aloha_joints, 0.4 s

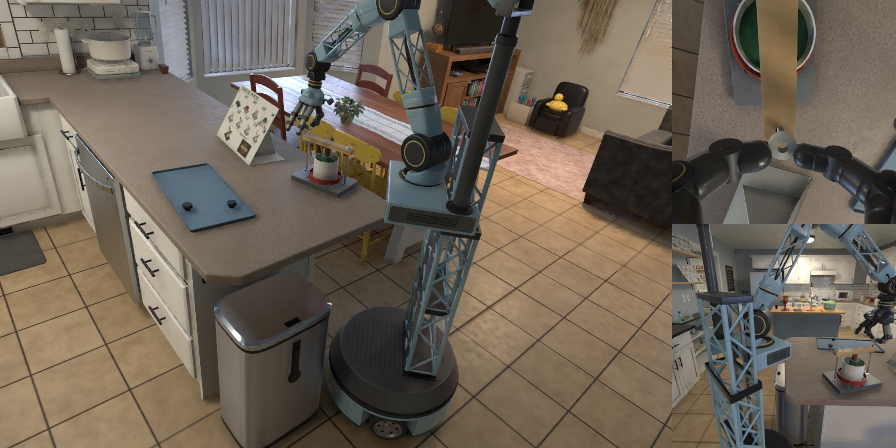R joints 41 23 2 109 7 49 -105, 541 -365 240, 6 8 -100, 49 87 10, 18, tips 0 -23 158, 30 107 170, 0 18 161, -30 107 170. Torso joints 628. Base. Camera 248 1515 923, 6 -85 -52, -99 -13 10
[0.719, 0.399, 0.030, 1.905, 0.117, 0.848, -1.830, 0.12, 0.000, -0.023, 0.158, 0.030, 0.107, 0.170, 0.000, 0.018, 0.161, -0.030, 0.107, 0.170, 0.628, 0.000, 0.000, 0.000]

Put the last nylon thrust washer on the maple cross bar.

[0.724, 0.411, 0.034, 1.918, 0.123, 0.818, -1.838, 0.02, 0.000, -0.020, 0.157, 0.030, 0.106, 0.171, 0.000, 0.014, 0.159, -0.030, 0.106, 0.171, 0.628, 0.000, 0.000, 0.000]
